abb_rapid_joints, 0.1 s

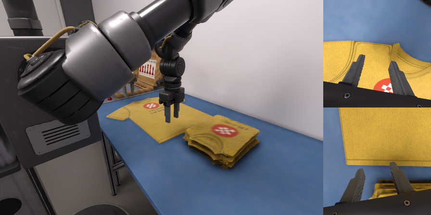R joints 124 16 -126 124 -51 14 -88, 430 -142 86, 0 0 -100, 98 18 0, 47. L joints 119 40 -124 120 -67 12 86, 463 292 77, 0 0 -100, 99 17 0, 45. Torso joints 625. Base. Camera 32 -565 382, 58 71 -40, 77 -64 -2
T_ROB_R: MoveAbsJ [124.0,15.6,-126.3,124.0,-51.1,14.0,-87.6], vmax, fine, tool0;
T_ROB_R: g_MoveTo 47.0;
T_ROB_L: MoveAbsJ [119.2,39.5,-124.2,119.8,-66.6,11.9,85.9], vmax, fine, tool0;
T_ROB_L: g_MoveTo 45.3;
Set_torso [625.0];
Set_base [0.0,0.0,0.0];

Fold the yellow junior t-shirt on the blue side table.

T_ROB_R: MoveAbsJ [120.6,16.1,-125.8,123.6,-52.6,11.2,-83.9], vmax, fine, tool0;
T_ROB_L: MoveAbsJ [117.2,39.4,-124.4,120.3,-65.8,9.7,82.1], vmax, fine, tool0;
Set_torso [625.9];
